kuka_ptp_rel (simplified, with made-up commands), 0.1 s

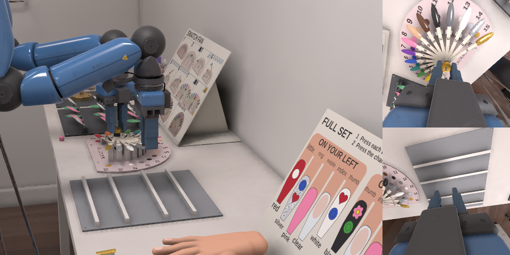R joints 3 1 111 0 -112 -3, 432 -235 123, 0 0 -100, 0 -100 0, 31. L joints -28 2 102 0 -103 -42, 403 45 71, 0 0 -100, -94 -34 0, 23. Torso joints 761. Base. Camera 148 -1572 594, 26 92 -31, 96 -27 1

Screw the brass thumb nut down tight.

L: PTP_REL {A1 0.01, A2 0.02, A3 -0.02, A4 0.02, A5 -0.02, A6 -11.77}
L: GRIP(0.4)
